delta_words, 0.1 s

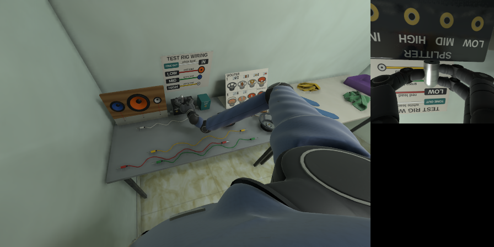R -33 628 842, -35 5 93, -94 -1 -35, 26, tips 0 -27 158, 15 22 160, -15 22 160. Base. Head -25 48. Camera 765, 0 74 67, 100 0 0

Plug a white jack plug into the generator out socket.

R down 2 tipaway 0 close 15t500507497i500493498m500496498 B500500500 E501500
